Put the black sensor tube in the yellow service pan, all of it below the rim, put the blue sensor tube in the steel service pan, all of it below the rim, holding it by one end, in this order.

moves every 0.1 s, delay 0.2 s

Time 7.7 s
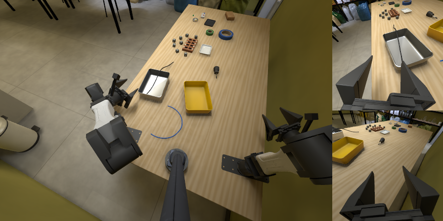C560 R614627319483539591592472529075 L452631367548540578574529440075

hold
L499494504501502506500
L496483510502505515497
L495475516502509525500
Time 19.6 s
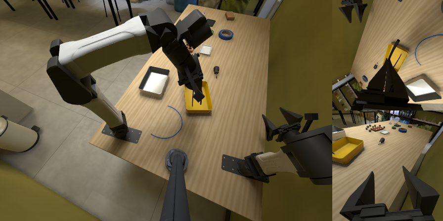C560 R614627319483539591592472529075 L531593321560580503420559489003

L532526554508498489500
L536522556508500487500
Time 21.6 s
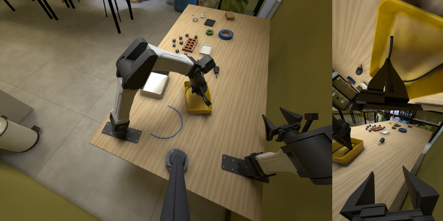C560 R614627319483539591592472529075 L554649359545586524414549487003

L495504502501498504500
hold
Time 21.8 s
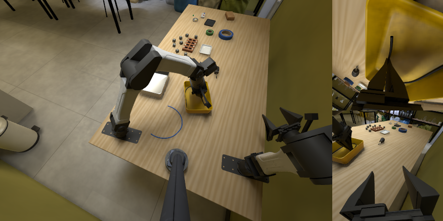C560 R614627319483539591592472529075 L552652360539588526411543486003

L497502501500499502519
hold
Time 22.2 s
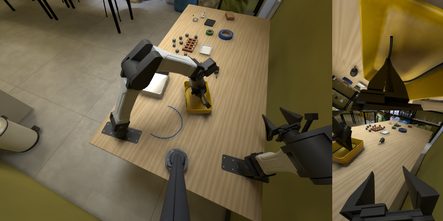C560 R614627319483539591592472529075 L552653360537589527410542486006

L494503499
L493492498501500502500
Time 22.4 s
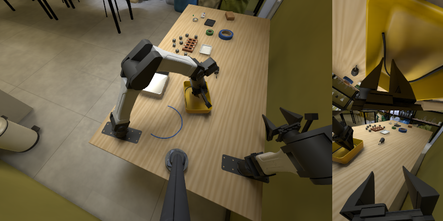C560 R614627319483539591592472529075 L553652361538588528411543486022

L492479496504500500504
L490462494506500498500
L490449493508500495515
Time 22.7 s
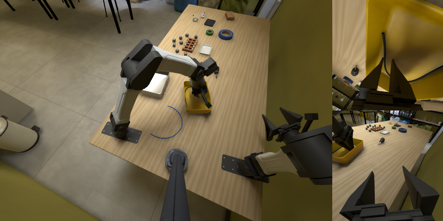C560 R614627319483539591592472529075 L552651361538588528411543486022

L486444493510500495500
L483446492510500495500
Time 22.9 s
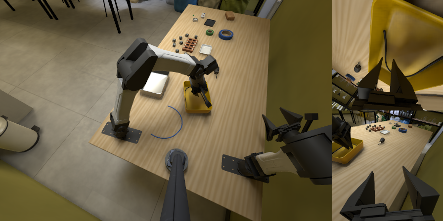C560 R614627319483539591592472529075 L551645360540587530412545488037

L483462494
L487480497
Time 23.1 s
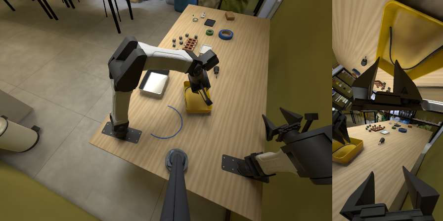C560 R614627319483539591592472529075 L550636359544583534414550490040

L491494499
hold
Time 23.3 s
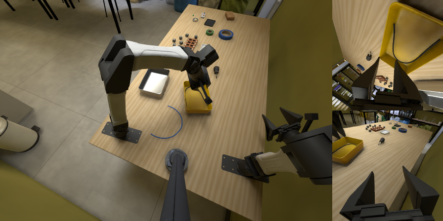C560 R614627319483539591592472529075 L548629357547580538416553492040

L494501499501502502500
L490497498505511503500
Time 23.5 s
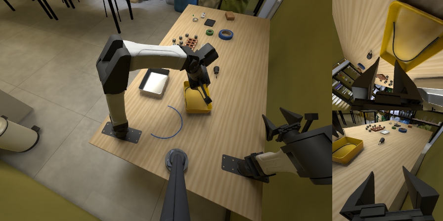C560 R614627319483539591592472529075 L548628357546580538415553492040

L484494496508522503500
L479491493512532504500
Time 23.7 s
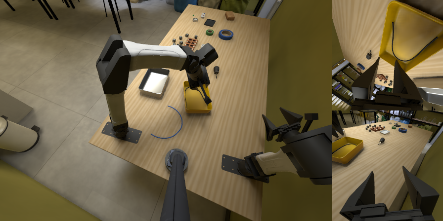C560 R614627319483539591592472529075 L547628358546580538415552492040

L477490492515539504500
L476491491517543504500
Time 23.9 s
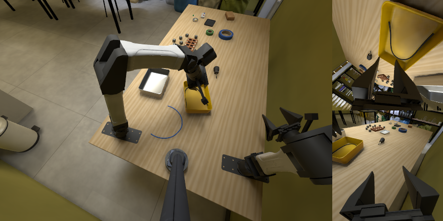C560 R614627319483539591592472529075 L544628357547580537414550500040

L475493491518545504500
L474495491519546504500
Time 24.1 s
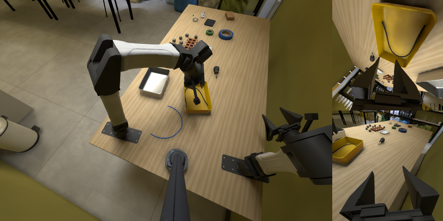C560 R614627319483539591592472529075 L540626356551579534414548517040

L473496492519546504500
L473497492520546504500
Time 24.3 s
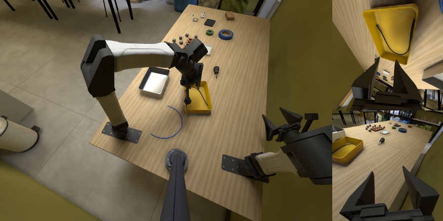C560 R614627319483539591592472529075 L536626356555578530418544536040

L472498492520546503500
L470500491520545504500
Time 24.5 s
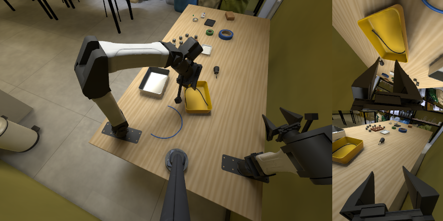C560 R614627319483539591592472529075 L532625355559577525426539555040

L468502490520545504500
L466505489520545505500
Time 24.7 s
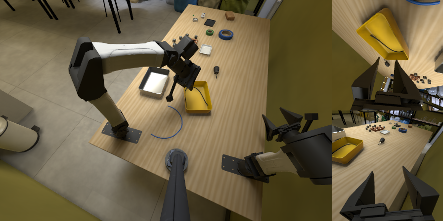C560 R614627319483539591592472529075 L528625354562576521437532571040

L465508489519545506500
L464512488518545508500
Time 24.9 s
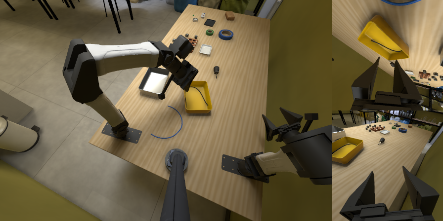C560 R614627319483539591592472529075 L523625354564575516451524584040

L465517488517545509500
L466525488514545510500
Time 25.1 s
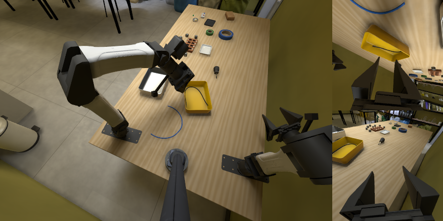C560 R614627319483539591592472529075 L518625353565575511468515593040

L469535487511545512500
L476543487508544511500
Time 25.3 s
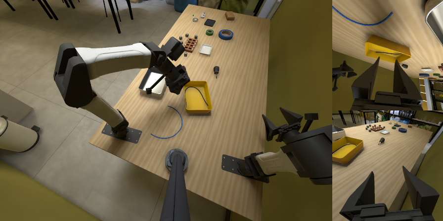C560 R614627319483539591592472529075 L514628352563577505485506599040

L485549487505542510500
L493546489503536507500
